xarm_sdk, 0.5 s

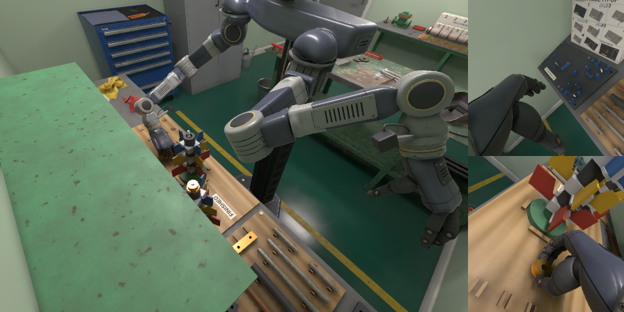R 460 -97 39, 0 0 -100, -22 98 0, 23, tips 14 26 124, 24 65 125, 6 63 125, -10 40 62, -21 40 56. L 179 620 423, 0 0 -100, 2 -100 0, 96, tips 15 12 123, 21 -106 124, 4 -106 125, -13 -107 122, -28 -104 102. Base. Camera 584 617 791, -38 -56 -74, -87 50 7
right.set_servo_cartesian([459.9, -96.9, 38.8, 179.8, -0.2, -167.5])
right.set_gripper_position(203)
right.move_thumb(13.6, 26.2, 123.9)
right.move_index(23.6, 64.9, 125.2)
right.move_middle(6.0, 63.4, 124.5)
right.move_ring(-9.6, 40.5, 61.5)
right.move_little(-20.7, 39.5, 55.9)
left.set_servo_cartesian([179.2, 619.9, 422.9, 179.9, 0.2, 1.2])
left.set_gripper_position(850)
left.move_thumb(15.1, 12.0, 123.1)
left.move_index(21.1, -105.7, 124.2)
left.move_middle(4.0, -106.2, 125.3)
left.move_ring(-12.5, -106.9, 121.5)
left.move_little(-28.1, -104.4, 102.2)
base.move(0.0, 0.0, 0.0)

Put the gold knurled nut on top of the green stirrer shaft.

right.set_servo_cartesian([499.4, -86.7, 154.4, 179.3, 0.1, -156.7])
right.set_gripper_position(72)
right.move_thumb(16.4, 44.7, 119.2)
right.move_index(22.5, 53.8, 122.3)
right.move_middle(6.1, 55.4, 121.7)
right.move_ring(-9.5, 40.9, 57.3)
right.move_little(-21.1, 40.7, 52.5)
left.set_servo_cartesian([179.1, 620.0, 422.9, 179.9, 0.2, 1.2])
base.move(0.1, 0.0, 0.0)
